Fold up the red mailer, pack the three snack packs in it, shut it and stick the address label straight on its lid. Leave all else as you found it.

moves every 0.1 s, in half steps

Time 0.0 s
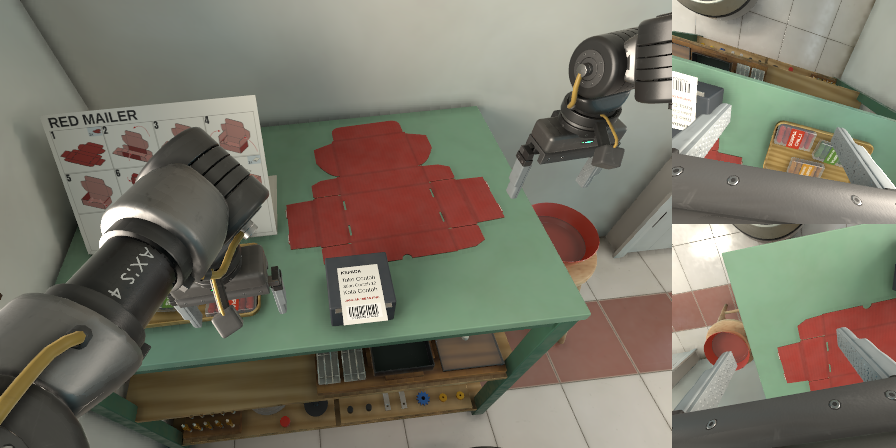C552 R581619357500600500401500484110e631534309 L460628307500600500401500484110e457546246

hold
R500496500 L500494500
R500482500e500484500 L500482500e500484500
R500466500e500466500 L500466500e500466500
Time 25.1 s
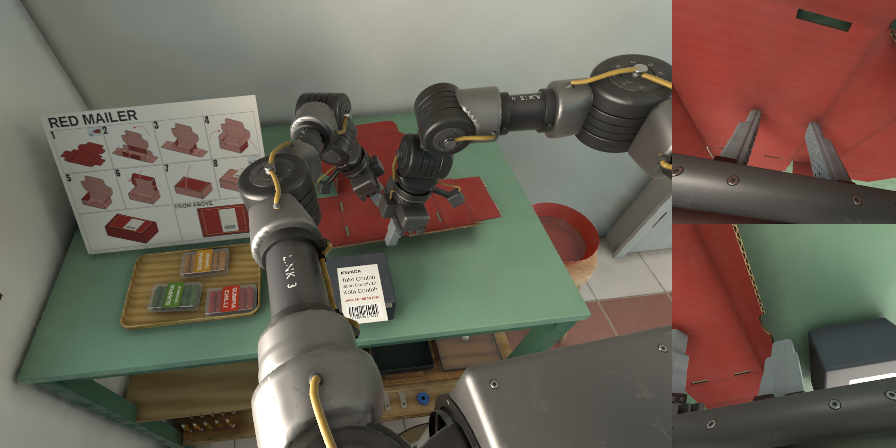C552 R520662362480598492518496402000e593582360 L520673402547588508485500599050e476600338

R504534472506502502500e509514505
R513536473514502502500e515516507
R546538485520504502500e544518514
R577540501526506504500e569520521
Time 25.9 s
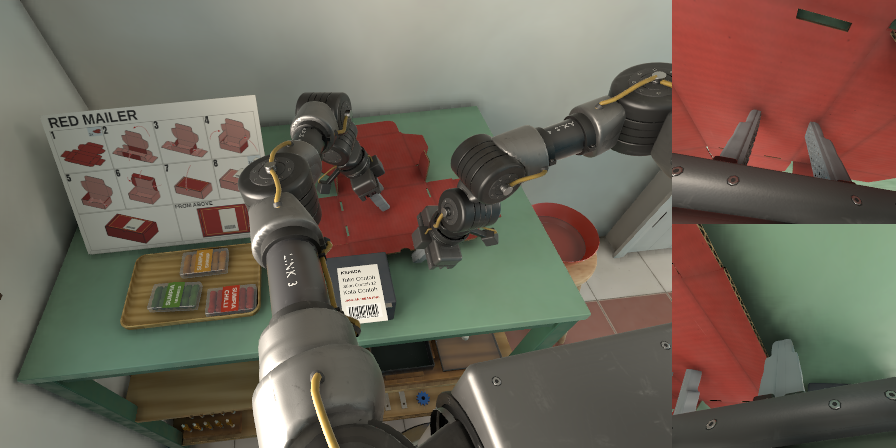C552 R535673359475595521511524404000e605587364 L520673402547588508485500599050e476600338

R495490515522504503500
R498480514520504504500
R498470518514504502500
R496466526
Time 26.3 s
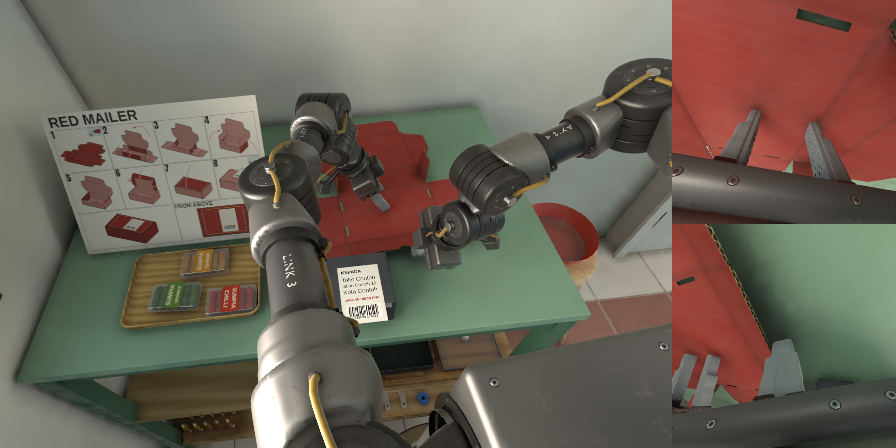C552 R534669362475590534507537407000e602584363 L520673402547588508485500599050e476600338

R494466534496500499500
R494470540486496498500
R492476546478494497500
R492482554472494496500
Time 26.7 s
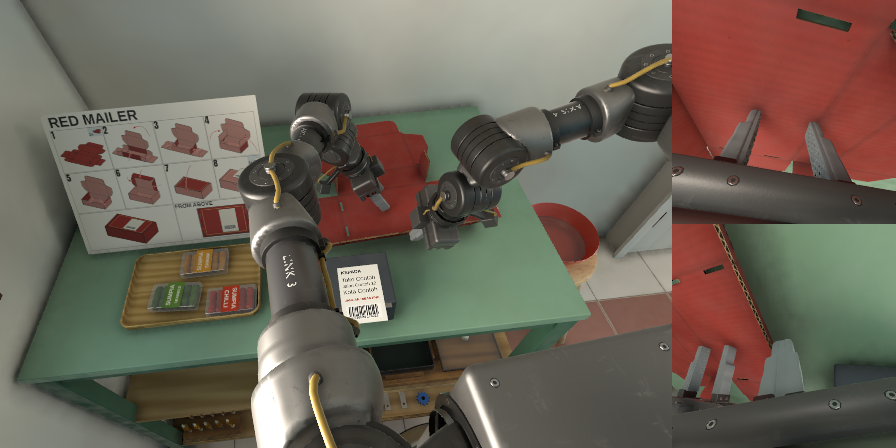C552 R533663368476593527510530405000e606580364 L520673402547588508485500599050e476600338

R490492558474496496500
R490504560478496497500
R491518556486498498500
R492528552492498500500
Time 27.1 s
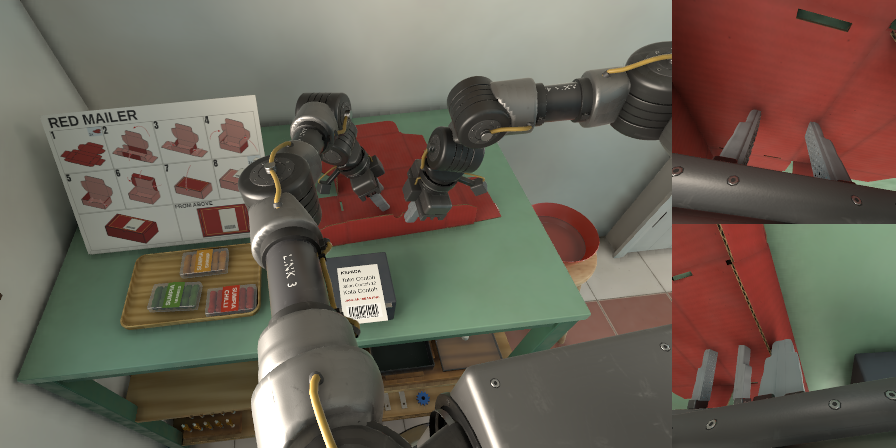C552 R531662378477597512513515402000e605580364 L520673402547588508484500599050e476600338

R493538544494500498500
R495546536494500498500
R497548524494498498500
R498546518494498500500
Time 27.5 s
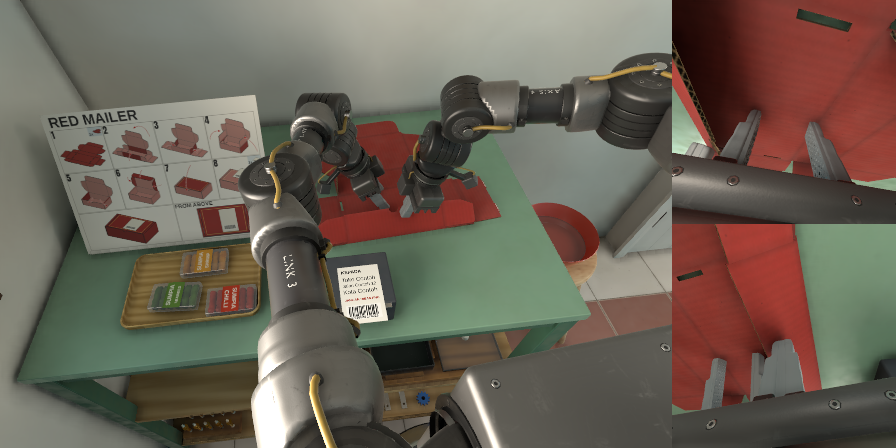C552 R530666384478597509514512402000e602583363 L520673402547588508484499599050e476600338

R498548514
R498548512494500498500 L502526501
R499546510494500498500
hold
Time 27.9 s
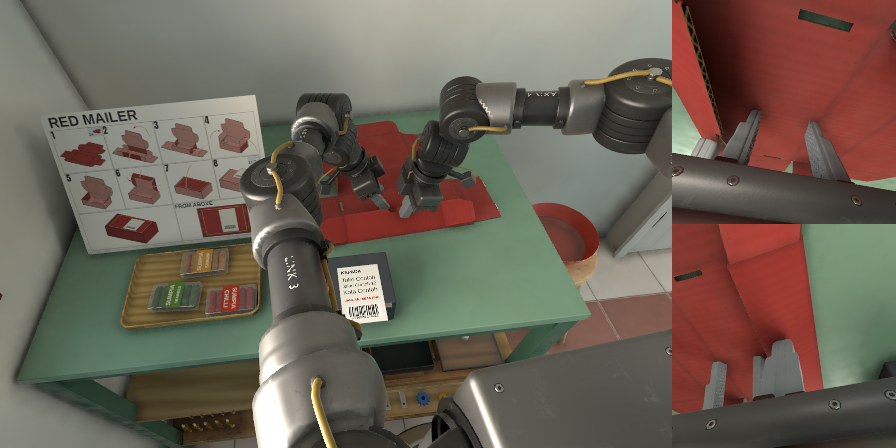C552 R530668385477597507514511402000e601585363 L520673402546588508484499599049e476600338

hold
hold
hold
hold
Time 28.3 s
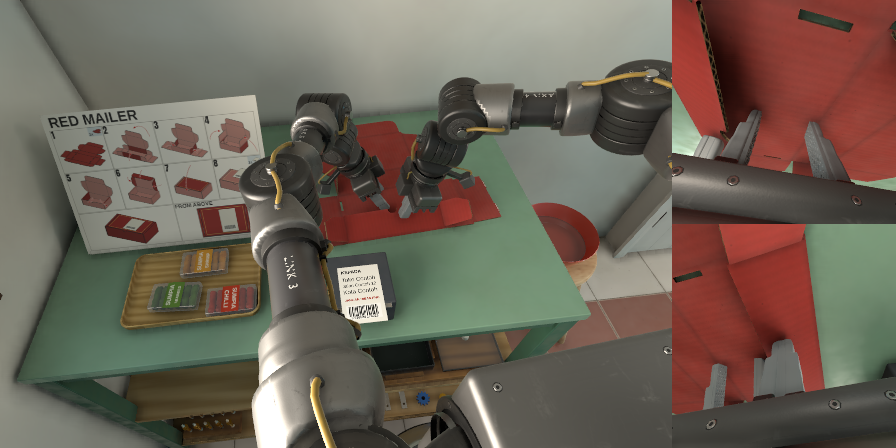C552 R530669386478597507514510402000e600585363 L520673402546588508484499599049e476600338

hold
hold
hold
R500524500
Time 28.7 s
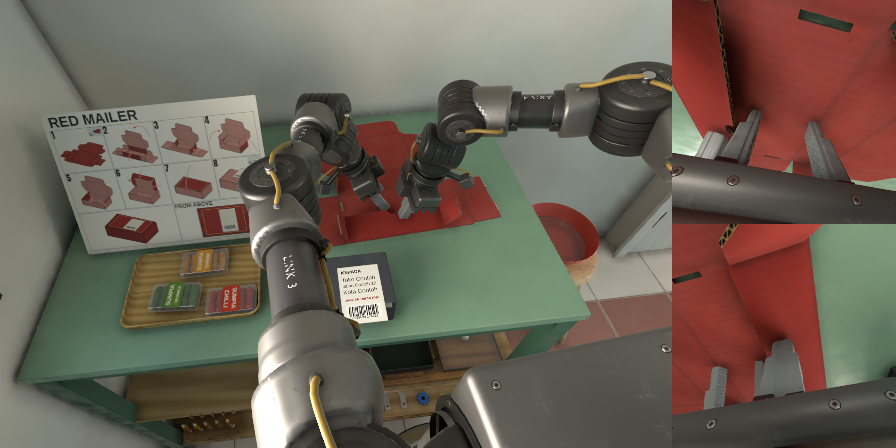C552 R530670386478597507514510402000e600586363 L520673402547588508484499599049e476600338

R501512496500500500500
R502500494502500501500
R502486486502500501500e513482504
R504476480
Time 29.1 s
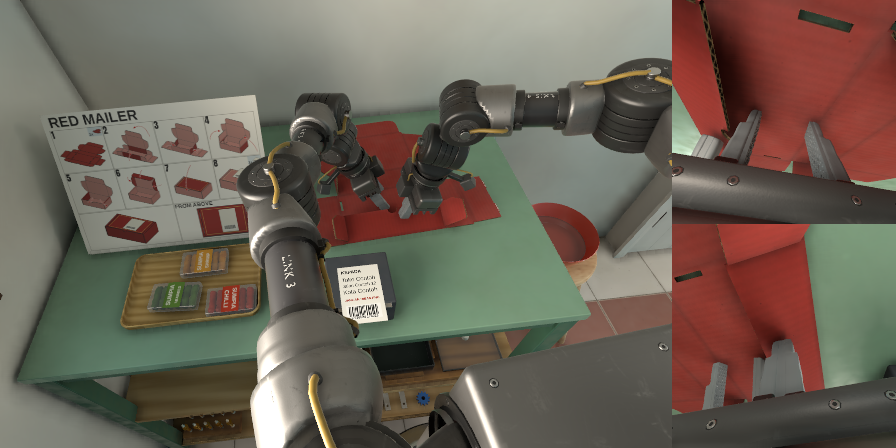C552 R530668385477597510514513402000e602584363 L520673402547588508484500599049e476600338

R505472470
R507474464
R506482466496500499500
R505488470494500498500 L500522500499500502495
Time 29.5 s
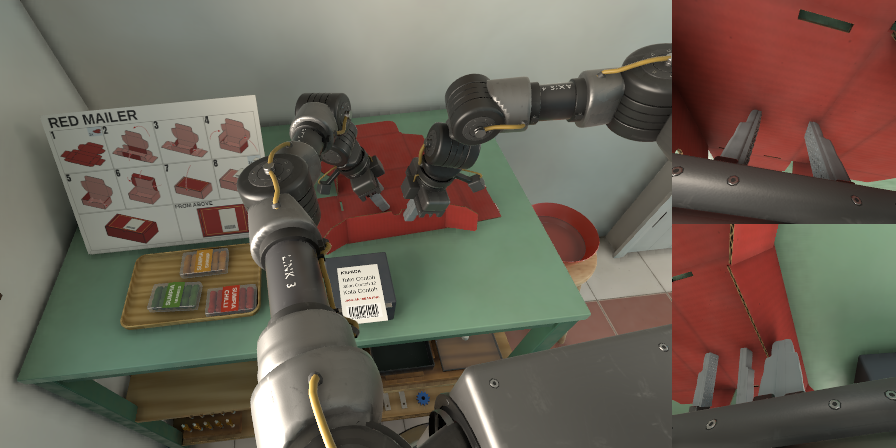C552 R532662378478597509514512402000e605580364 L520673402547588508484500599049e476600338

R508480469488500498500 L491506495498500506500
R516468463483500495540 L480486490498500512500
R540464473483510482540e497448495 L461452477497500522500e456448495
R565472487484524470540e483430488 L446422464497500530500e449412495
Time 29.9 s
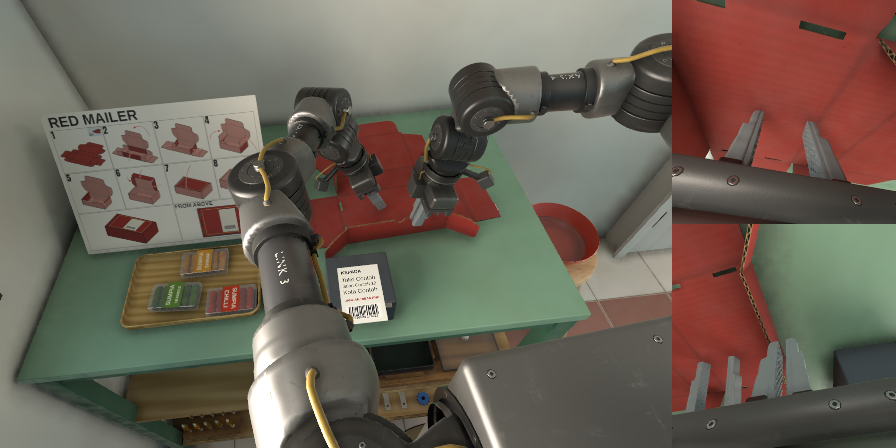C552 R535657372483599500512502401013e606575364 L517670400540591506484500599044e471596338

R590484501490536459540e474424483 L431418447494500540500e454392492
R602500509491540453538e467436479 L424436435492498546522e469394491
R607508514494542452500e459446477 L424458426487492548500e483402488
R600508516495542455500e455458476 L426474421485482550500e497412491
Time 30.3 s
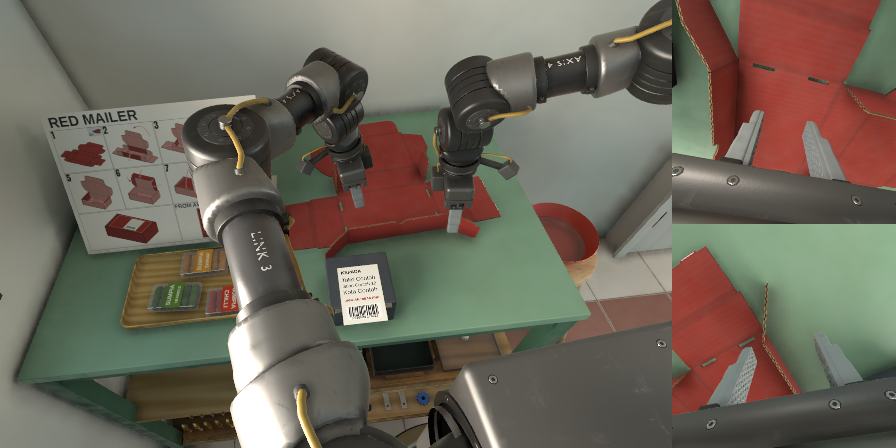C552 R552655372508600496489497401064e600562360 L504657390516599504482499598044e463576335

R579504510497532463500e464480482 L436488415484470545500e510430495
R553500506499522475500e476498490 L449498413484460539500e519446500
R529500503 L460506414482454536500e529458503
R510502501500504494500 L468508421486452533500e532462504
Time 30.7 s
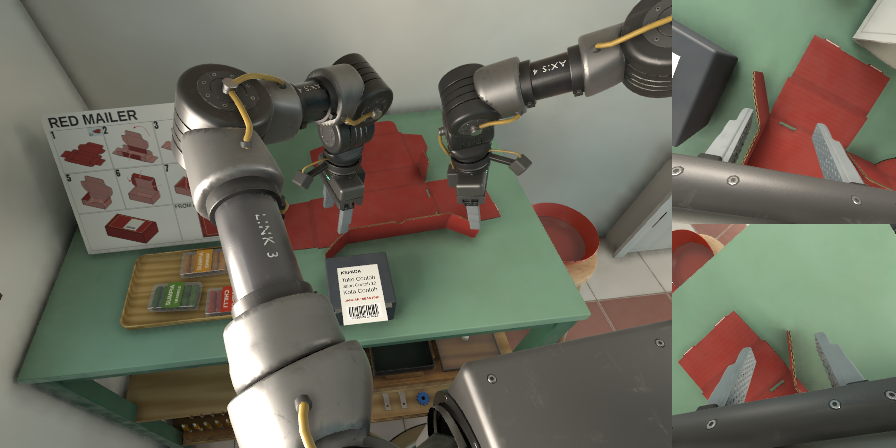C552 R566656375529595491468500405066e596559358 L492655371485598491457502590066e466564335

L477506438488462526500e530468503
L484504457491474516500e526478504
L490502478496486507500e514488502
hold
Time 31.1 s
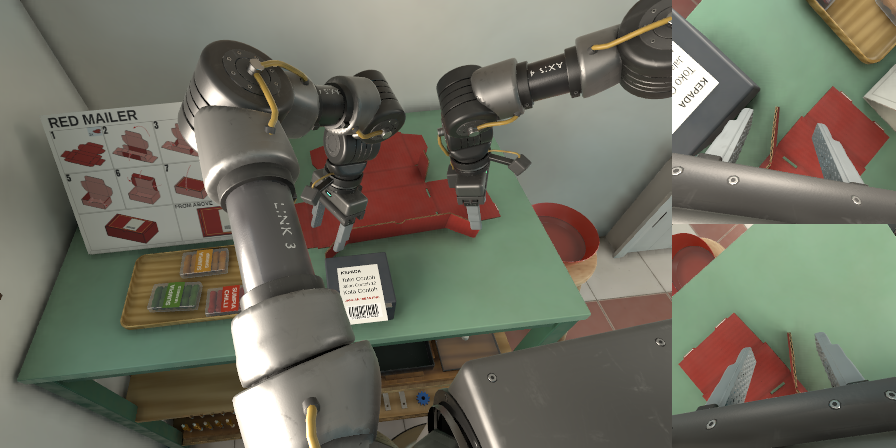C552 R566656374530595490468500405066e595560358 L488656362475595481439500580066e470559335

L501500498500500500500
hold
hold
R500514500500500500497 L500514500500498500497e510502503
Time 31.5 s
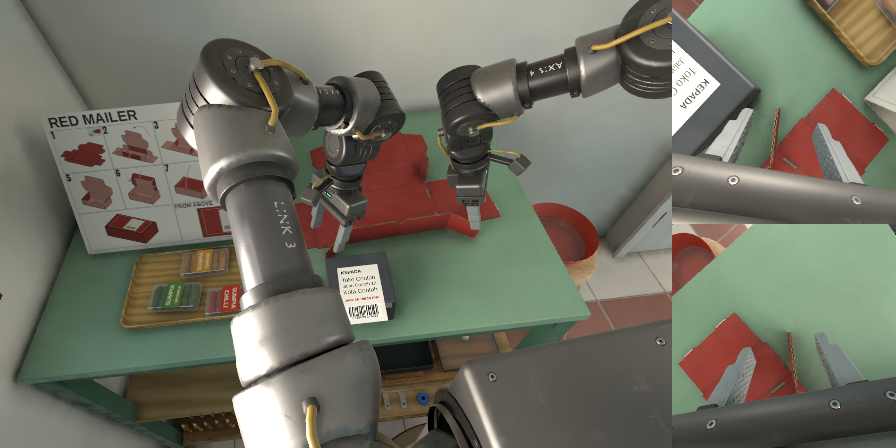C552 R566656375530595490468500405066e595560358 L488656362475595481439500579066e470559335

R500532500500502500500 L501532498500496500500e515508507
R501552498500506500500 L501552498500494500500e514524510
R499564497499506502497 L503562497500494500497
R499558497499504502500 L503558497500494500500
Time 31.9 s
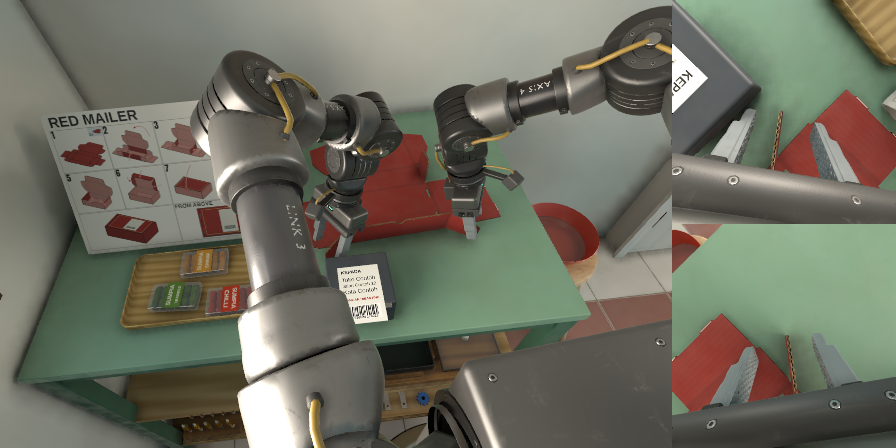C552 R566667374529595489465499406060e594567359 L488666361476595480436500577060e472563337

R498540499500504500497 L501540498500496500497
R500518500 L501518498
R501506498502500501497 L501506498500498500497
hold
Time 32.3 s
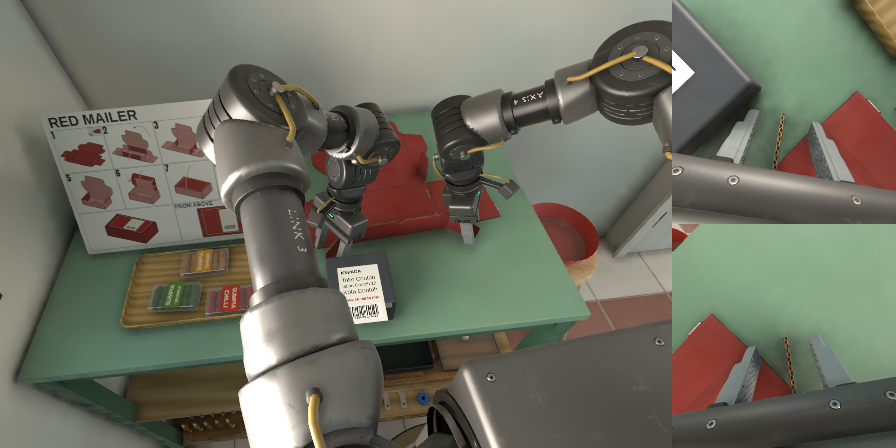C552 R566670374529595489464500407054e593571360 L488670361476595479435500576054e473567338

R500500500500500500497 L500500500500500500497
R500500500
R499500497500500500497 L500500500500500500497
hold
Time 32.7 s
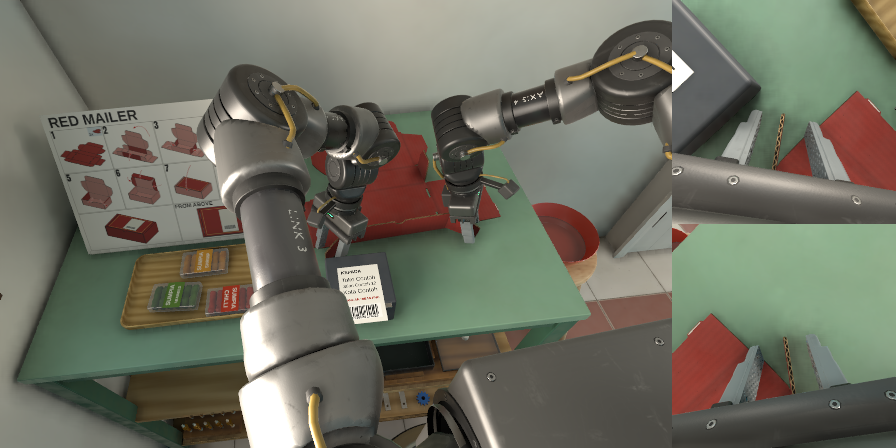C552 R566670374529595489464500407048e593571359 L488670361476595479435500576048e473568338

R500500500500500500497 L503500499500500500497
hold
R500500500500500500497 L500500500500500500497
hold
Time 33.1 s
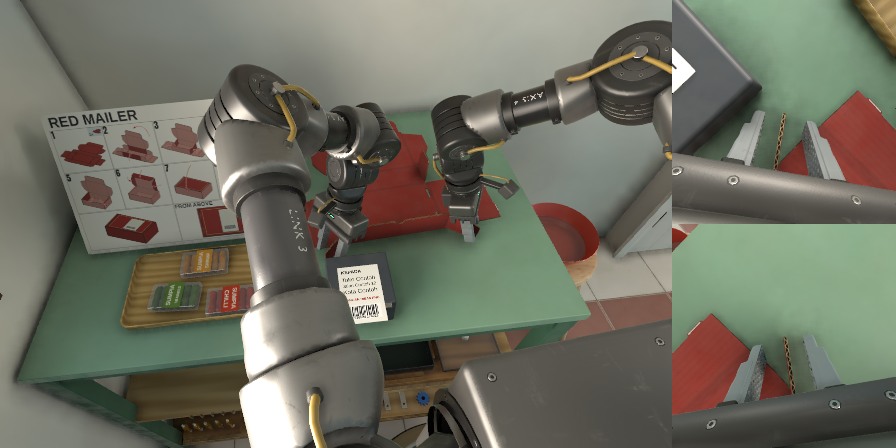C552 R566670374529595489464500407042e593571359 L489670361476595479435500576042e473568338

R500500500500500500497 L500498500500500500497
hold
R501500498500500500497 L500500500500500500497
hold
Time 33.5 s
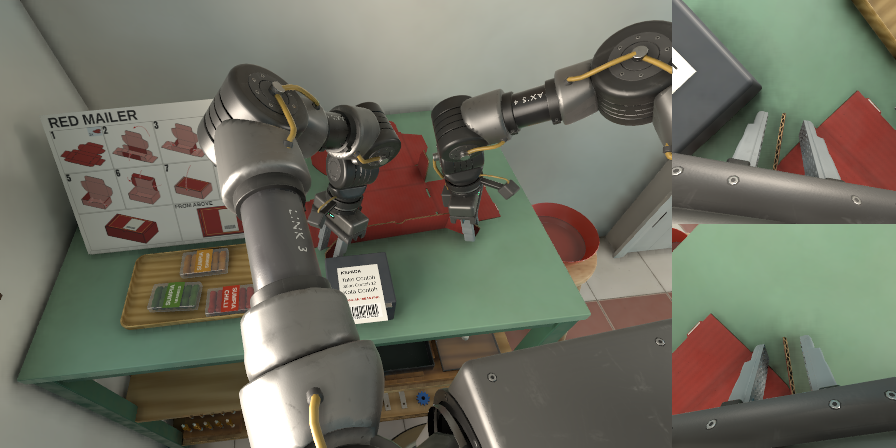C552 R566670374529595489464500407036e593571359 L489670361476595479435500576036e473567338

R500498500500500500497 L500500500500500500497
hold
R500500500500500500497 L500500500500500500497
hold
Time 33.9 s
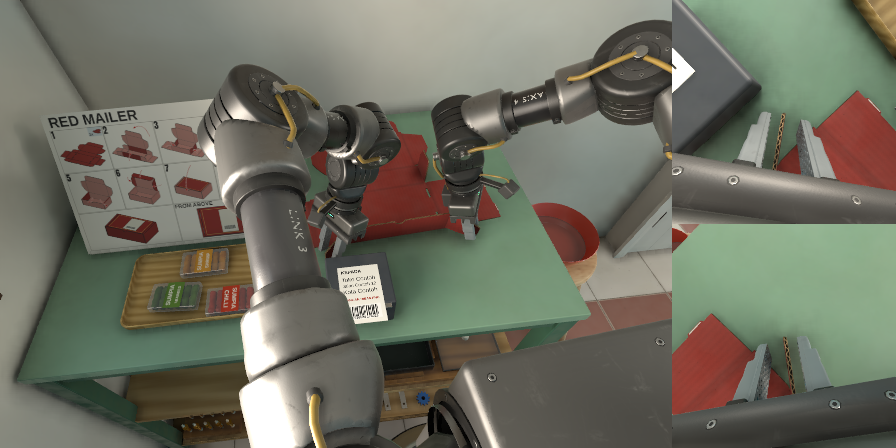C552 R566670374529595489464500407030e593571359 L489670361476595479435500576030e473568338

R500500500500500500497 L500500500500500500497
hold
R500500500500500500497 L501498498500500500497
L501500498
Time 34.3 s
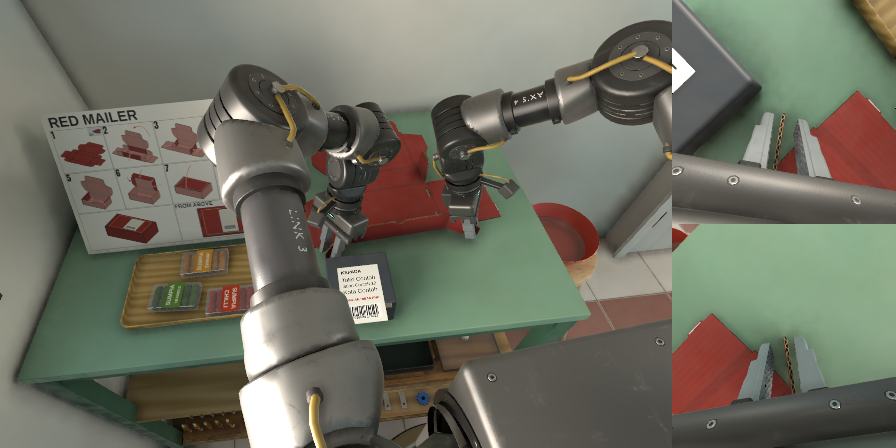C552 R566670374529595489464500407024e593571359 L489670361476595479435500576024e473568338

R501500498500500500497 L500500500500500500497
hold
R500500500500500500497 L500500500500500500497
hold
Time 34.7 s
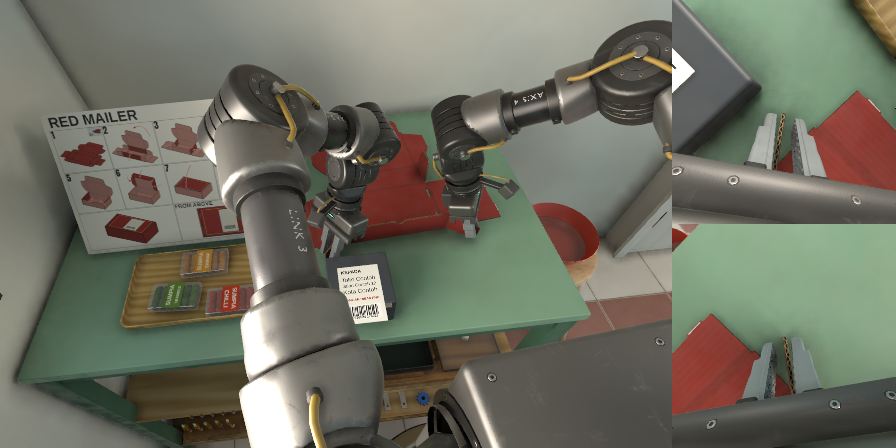C552 R566670374529595489464500407018e593571359 L489670361476595479435500576018e473568338

R500500500500500500497 L500500500500500500497
hold
R500500500500500500497 L500500500500500500497
hold
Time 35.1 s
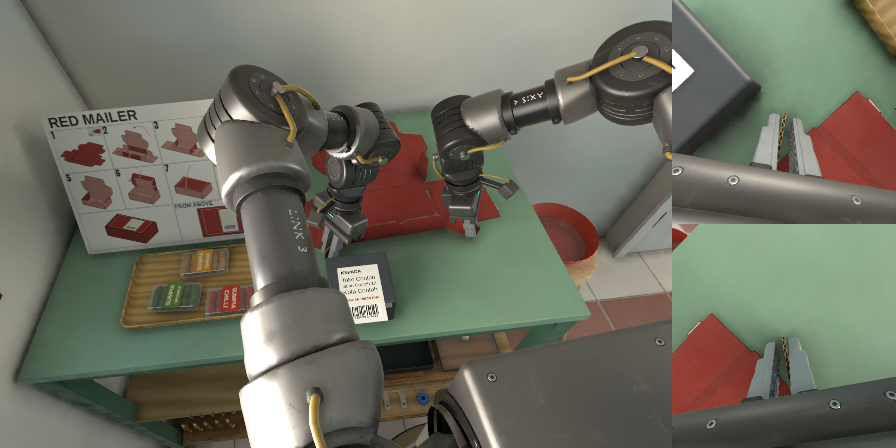C552 R566670374529595489464500407012e593571359 L489670361476595479435500576012e473568338

R500500500500500500497 L501500498502500501497
hold
R500500500500500500497 L500498500500500500497
hold
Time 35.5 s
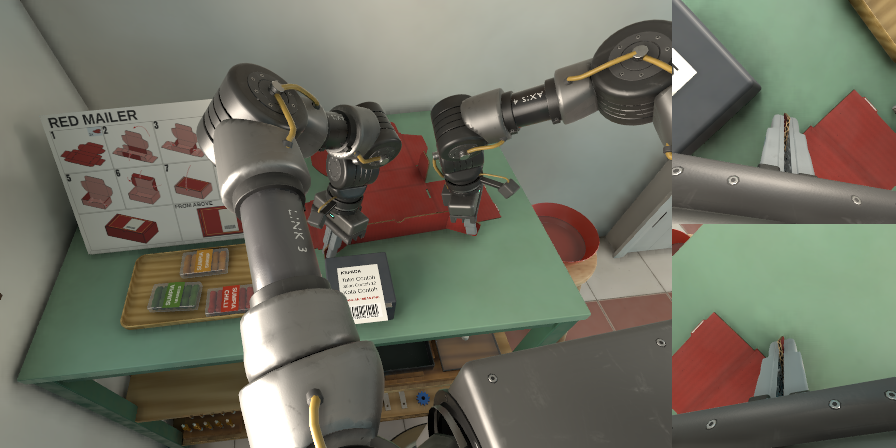C552 R566670374529595489464501407003e593571359 L488670361476595480435499576003e473567338

R500504500499496502500 L500504500499504497500
R502502507499482502500 L496504507499520497500
R503502518497460501500 L491502516498540499500
R503500530497432501500 L489502528498566499500
